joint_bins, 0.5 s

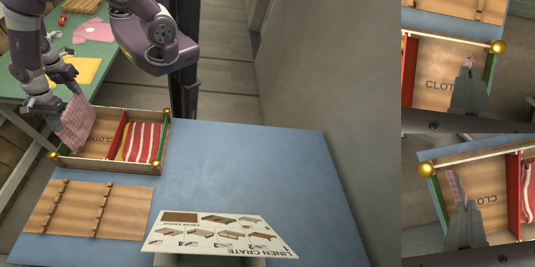R joints -26 42 14 101 13 28 -36, 394 3 1043, -11 7 -99, -76 63 13, 2. L joints -12 38 30 83 -37 25 -85, 514 153 1036, 19 22 -96, 77 -64 0, 2. Torso joints 896. Base. Camera 343 782 1644, -37 -42 -83, -81 59 6

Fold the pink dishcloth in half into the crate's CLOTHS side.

115 131 135 131 137 115 131 1 134 119 149 133 100 113 152 0 128 128 128 128
